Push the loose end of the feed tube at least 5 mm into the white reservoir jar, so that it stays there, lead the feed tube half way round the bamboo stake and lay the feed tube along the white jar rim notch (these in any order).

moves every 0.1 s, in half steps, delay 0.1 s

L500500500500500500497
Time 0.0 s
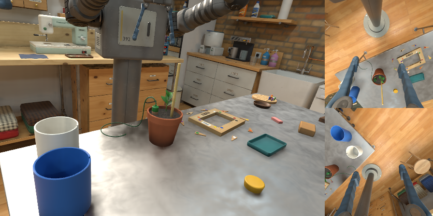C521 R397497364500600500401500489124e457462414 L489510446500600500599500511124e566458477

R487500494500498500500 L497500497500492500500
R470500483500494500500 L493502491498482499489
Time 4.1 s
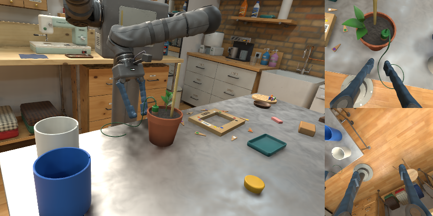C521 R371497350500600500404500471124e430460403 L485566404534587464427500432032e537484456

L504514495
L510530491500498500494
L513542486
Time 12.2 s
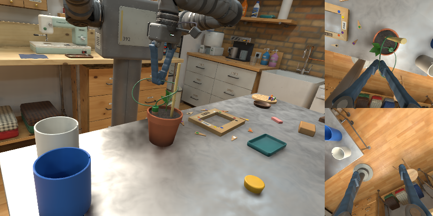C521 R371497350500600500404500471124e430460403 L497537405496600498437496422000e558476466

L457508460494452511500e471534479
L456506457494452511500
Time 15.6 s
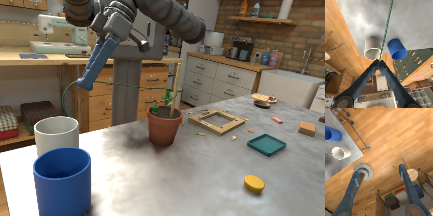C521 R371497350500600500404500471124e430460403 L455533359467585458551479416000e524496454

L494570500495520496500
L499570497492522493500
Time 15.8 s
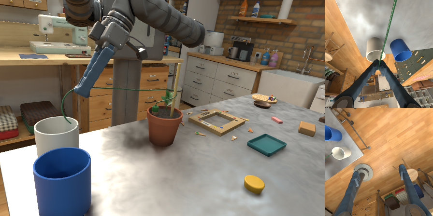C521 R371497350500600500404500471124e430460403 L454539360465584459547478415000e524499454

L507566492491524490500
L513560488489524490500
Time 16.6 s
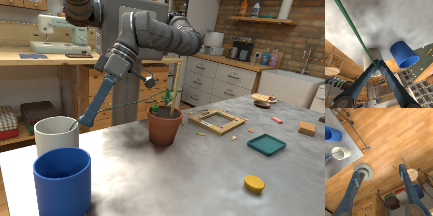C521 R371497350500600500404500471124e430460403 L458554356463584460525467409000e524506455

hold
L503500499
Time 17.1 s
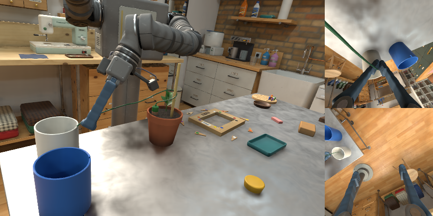C521 R371497350500600500404500471124e430460403 L460555355464584460522466409000e523506455

L500506500
L500512500
L500518500
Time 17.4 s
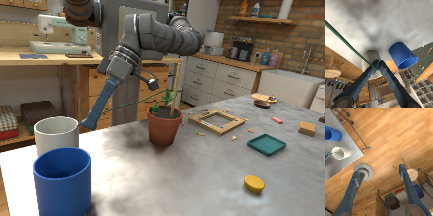C521 R371497350500600500404500471124e430460403 L460555355464584460522466409000e523506455

L500520500
L500520500
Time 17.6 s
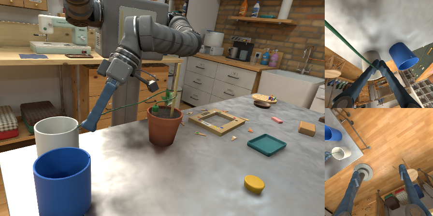C521 R371497350500600500404500471124e430460403 L460557355464584460522466409000e523507455

L500518500
L500514500
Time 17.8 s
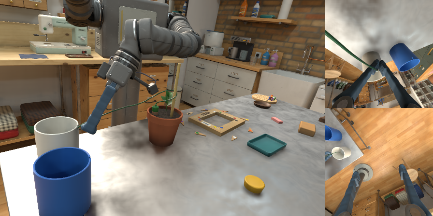C521 R371497350500600500404500471124e430460403 L460558355464584460522466409000e523508455

hold
hold
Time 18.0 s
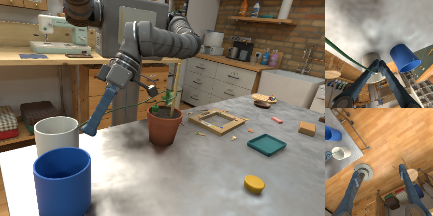C521 R371497350500600500404500471124e430460403 L460559355464584460522466409000e523508455

hold
hold
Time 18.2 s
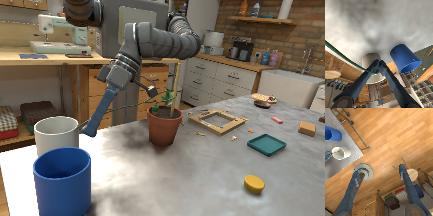C521 R371497350500600500404500471124e430460403 L460560355464584460522466409000e523509455

L500500500500500500516
hold
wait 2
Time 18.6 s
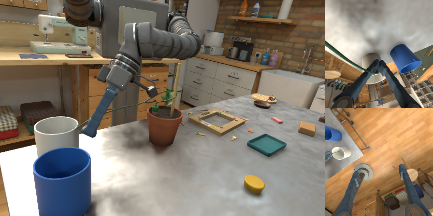C521 R371497350500600500404500471124e430460403 L460560355464584460522466409000e523509455

hold
hold
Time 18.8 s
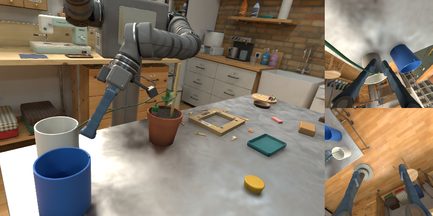C521 R371497350500600500404500471124e430460403 L460560355464584460522466409016e523509455

L499500502500500500520
L499500504
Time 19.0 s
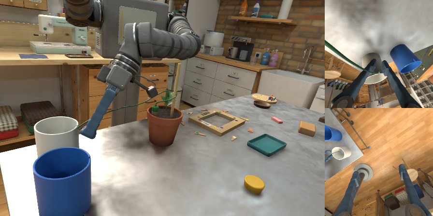C521 R371497350500600500404500471124e430460403 L460560355464584460522466409021e523509455

L497500508500500500528
L499500510
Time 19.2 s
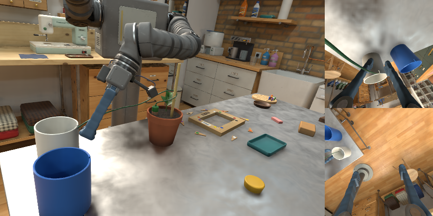C521 R371497350500600500404500471124e430460403 L460560356464584460522466409041e523509455

L497500514500500500534
L496500518
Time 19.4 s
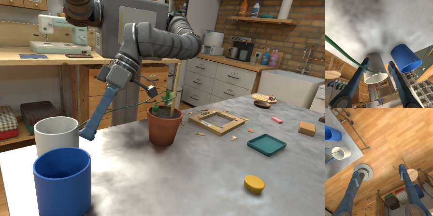C521 R371497350500600500404500471124e430460403 L460560356464584460522466409065e524509455

L495500515e513514505
L496500511
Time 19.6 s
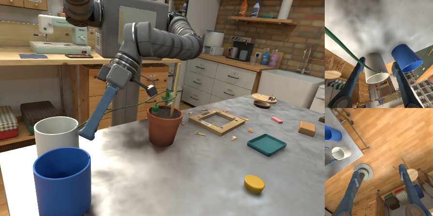C521 R371497350500600500404500471124e430460403 L459560358464584460522466409086e525510456

hold
L499500502
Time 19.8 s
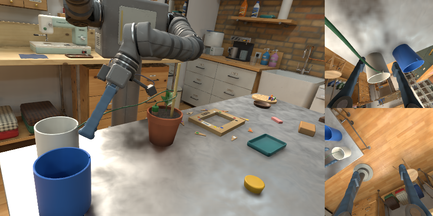C521 R371497350500600500404500471124e430460403 L459560359464584460522466409086e526511456

hold
hold
L501478503500500500503
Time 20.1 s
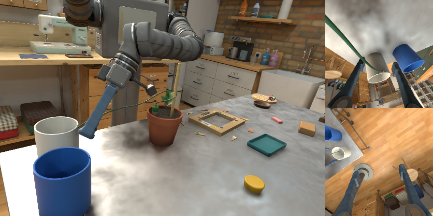C521 R371497350500600500404500471124e430460403 L459560359464584460522466409086e526511456

L502454507500500500505
L504424512
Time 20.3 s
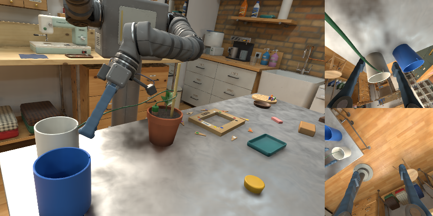C521 R371497350500600500404500471124e430460403 L459559359464584460522466409086e526511456

L502406518500500500509
L502392526
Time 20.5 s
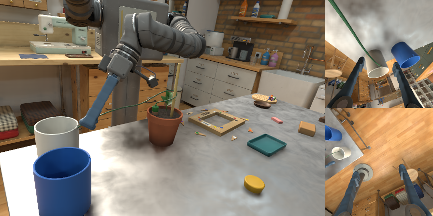C521 R371497350500600500404500471124e430460403 L459553360464584460522466409095e528508456

L499384534503500499503
L496382543504500495500
